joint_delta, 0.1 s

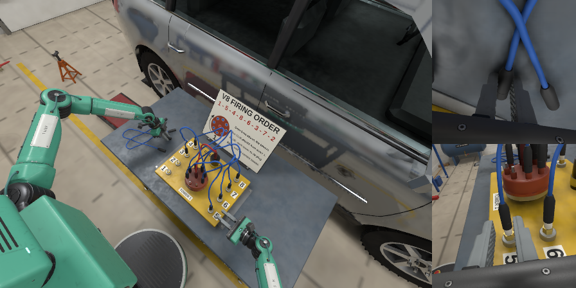R joints 76 70 -105 106 -9 47 -112, 496 -216 127, 2 97 -24, 100 -2 1, 22. L joints 96 52 -126 87 -69 41 142, 652 333 15, 19 -32 -93, 87 50 0, 15. Torso joints 701. Base. Camera 305 -279 1023, 43 30 -85, 64 -76 6

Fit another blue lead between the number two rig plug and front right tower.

R500507500507498499501500 L501500500501500501500485 B500500500
